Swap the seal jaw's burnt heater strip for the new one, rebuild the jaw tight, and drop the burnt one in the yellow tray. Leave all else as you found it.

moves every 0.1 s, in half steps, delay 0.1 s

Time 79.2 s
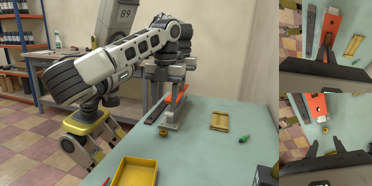C520 R514556383500600500590500457050e457526346 L536558429500600500591500458011e525495500

hold
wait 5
L502498500
hold
L502500502
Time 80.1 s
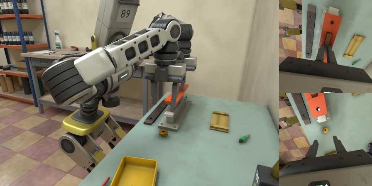C520 R514556383500600500590500457050e457526347 L537559429500600500591500458011e525495500

L500504500
L500508500
L500514500
L500518500
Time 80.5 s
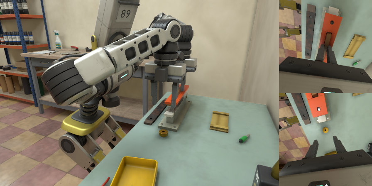C520 R514556383500600500590500457050e457526347 L537560429500600500591500458011e526495500

L500518500
L500518500
L498516500
L498510500
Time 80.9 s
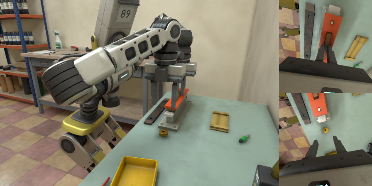C520 R514556383500600500590500457050e457526347 L537564429500600500591500458011e527496500

L500504500
hold
hold
L500502500500500500519
hold
